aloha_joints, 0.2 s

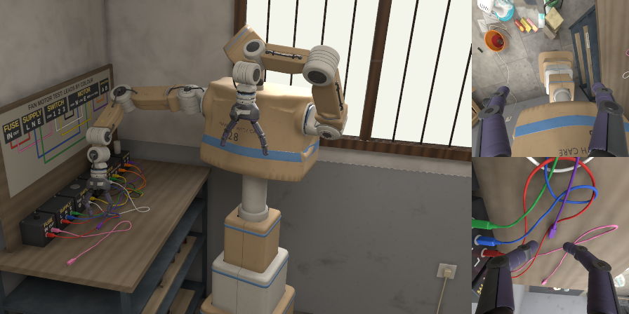R joints 66 84 -99 94 -42 -1 -15, 319 -532 63, 25 10 -96, -38 92 0, 38, tips 0 -27 146, 0 28 146. L joints 141 5 -91 99 -85 51 -84, 275 69 452, 0 0 -100, 0 -100 0, 126, tips 0 75 146, 0 -74 147. Torso joints 632. Base. Camera 1510 635 981, -83 -40 -38, -44 90 3
[2.463, 0.086, -1.588, 1.720, -1.476, 0.885, -1.469, 1.00, 0.000, 0.075, 0.146, 0.000, -0.074, 0.147, 1.159, 1.468, -1.734, 1.637, -0.726, -0.012, -0.255, 0.30, 0.000, -0.027, 0.146, 0.000, 0.028, 0.146, 0.632, 0.000, 0.000, 0.000]

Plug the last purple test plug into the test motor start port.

[2.463, 0.086, -1.589, 1.718, -1.476, 0.885, -1.471, 1.00, 0.000, 0.075, 0.146, 0.000, -0.074, 0.147, 1.152, 1.356, -1.727, 1.581, -0.820, -0.091, -0.065, 0.23, 0.000, -0.021, 0.146, 0.000, 0.024, 0.147, 0.632, 0.000, 0.000, 0.000]
